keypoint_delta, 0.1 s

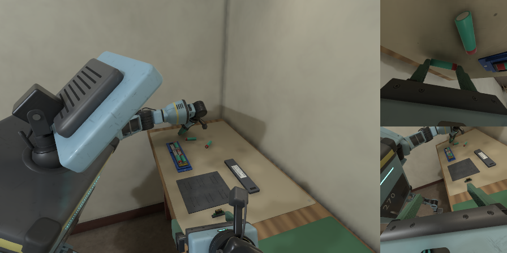R 19 376 303, -26 49 83, 96 10 24, 110. L -54 587 1130, -46 81 35, -60 1 -80, 64. Base. Camera 623, -1 44 90, 100 2 0

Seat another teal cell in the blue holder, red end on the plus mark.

R500500500 L495467494504497519509506491 B500500500
